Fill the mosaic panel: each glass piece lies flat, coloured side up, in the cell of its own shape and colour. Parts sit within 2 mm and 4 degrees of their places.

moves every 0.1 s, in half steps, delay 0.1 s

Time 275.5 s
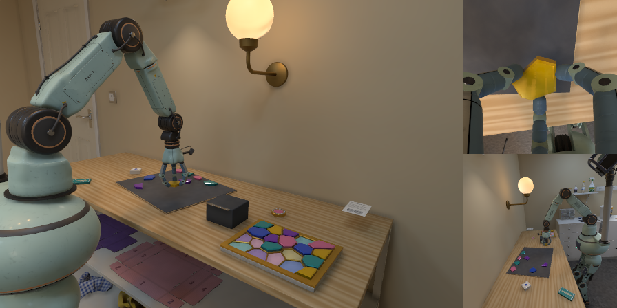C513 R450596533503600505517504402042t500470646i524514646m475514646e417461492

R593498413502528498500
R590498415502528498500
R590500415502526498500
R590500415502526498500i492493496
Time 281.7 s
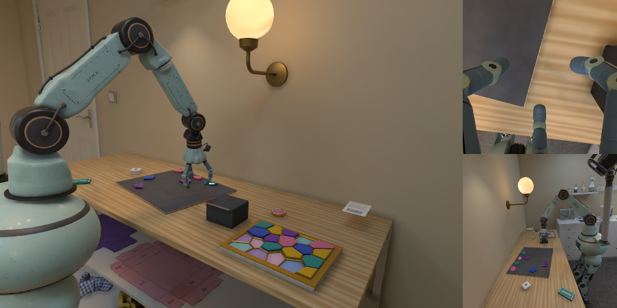C513 R467593533501599514552512416078t500453646i541523646m459523646e428463485

R418500594496462497500
R418500594496460499500
R418500596496460499500
R418500596496460497500
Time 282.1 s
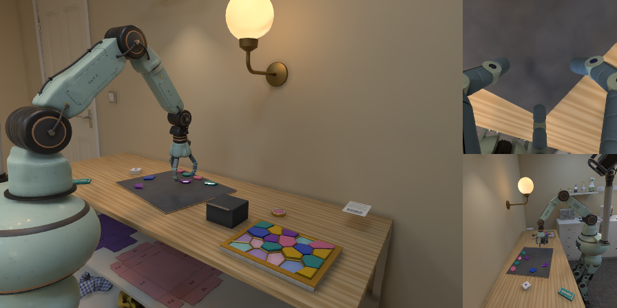C513 R447593557499600509578507438078t500453646i541523646m459523646e417467499

R416500596496460497500
R418500594494462497500
R420500595494462497500
R418500594496462499500
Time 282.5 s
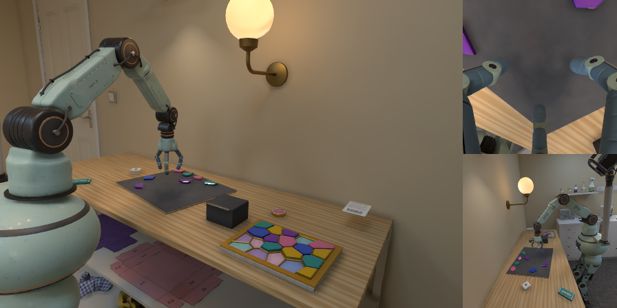C513 R431593575499600505592503460078t500453646i541523646m459523646e409472508

R418500594496462499500
R418502594496466499500
R418506592496474497500
R423520587498484498500
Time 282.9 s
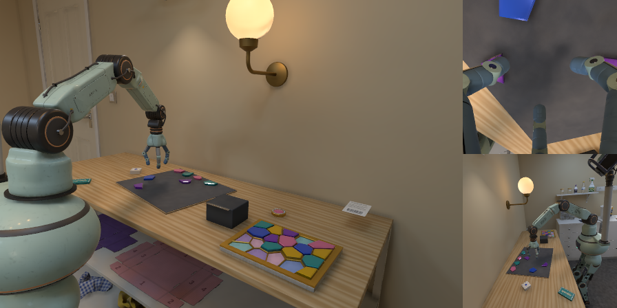C513 R412593596499600500599501487078t500453646i541523646m459523646e399485520

R433538580500492500500
R455554554
R477562529
R494548513
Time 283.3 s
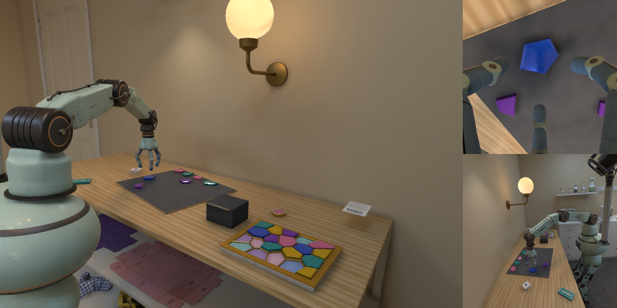C513 R399604610500600499600500492078t500453646i541523646m459523646e391510530

R499532504
R500514502502498500500
hold
R500500500
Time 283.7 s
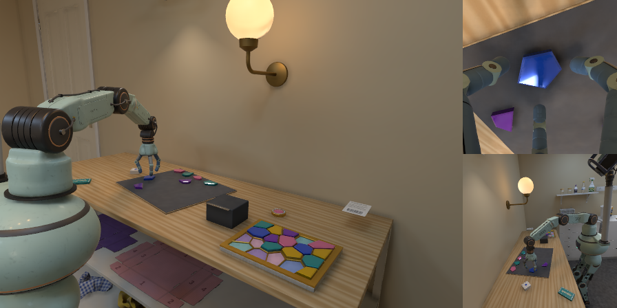C513 R399609611500600500600500493078t500453646i541523646m459523646e391513531

hold
R502502500t500505500i496498500m504498500
R502514500
R500526498500502500500t500505500i496498500m504498500
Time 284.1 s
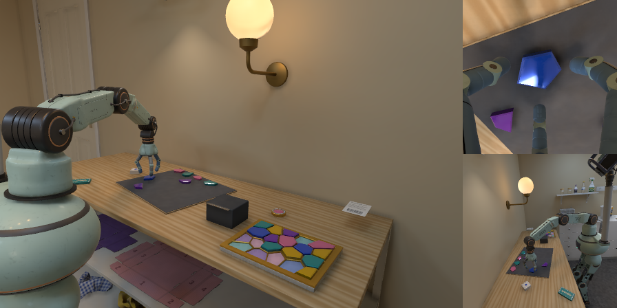C513 R399610611500600500600500493072t500457646i538522646m461522646e391514531

R500530500t500505500i496497500m504498500
R500528500t500505500i496498500m504498500
R500518500t500505500i496498500m504498500
Rt500505500i496498500m504498500
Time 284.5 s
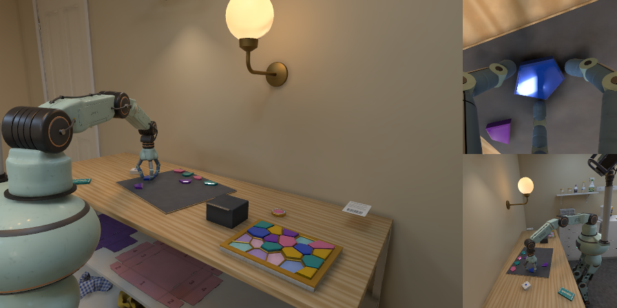C513 R399615611500600500600500492063t500461646i535520646m465520646e391518531

Rt500505500i496498500m504498500
Rt500505500i496497500m504498500
Rt500505500i496497500m504498500
Rt500501500i500499500m500500501
Rt500503499i495497499m504497499
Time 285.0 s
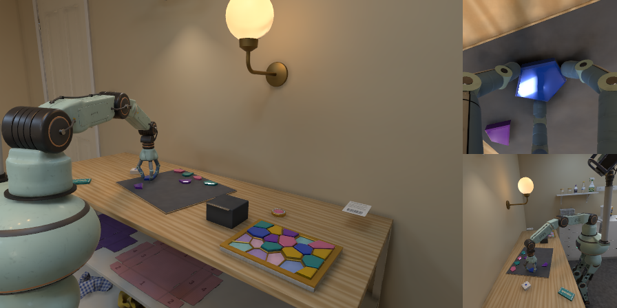C513 R399615611500600500600500492054t500467647i531518647m469518647e391518531

Rt500506498i491495497m509495497
Rt500509497i488493496m512493496
hold
Rm510494497
hold
R500496500
R500480500m510495497
R500458498
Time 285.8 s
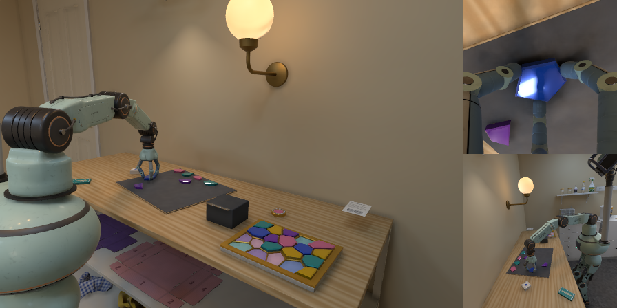C513 R399615611500600500600500492052t500468646i530517646m470517646e391518531

R503426494
R510406485500502500500
R533416459500506500500
R558440430498508500500
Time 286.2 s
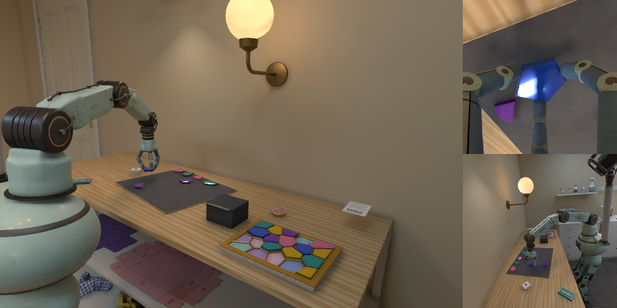C513 R400601610500600500600500492052t500468646i530517646m470517646e391505529

R573468410498510498500
R578490403498512498500
R578498403498514498500
R580500403498516498500
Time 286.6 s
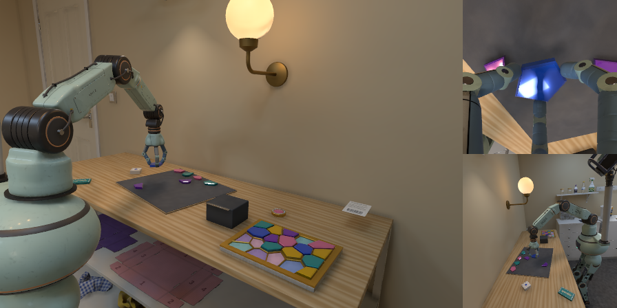C513 R417593589501600500599499483052t500468646i530517646m470517646e401480516

R579500401500516498500
R578500403500514498500
R578500403498514498500
R578500405498514498500
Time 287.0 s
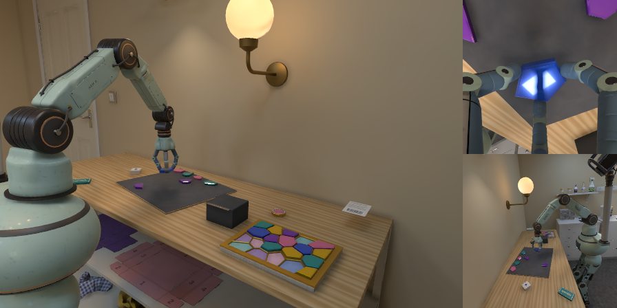C513 R432592570502600501596498473052t500468646i530517646m470517646e408472508

R578498405499514496500
R578498403499514496500
R579500401498514498500
R578500403500514498500
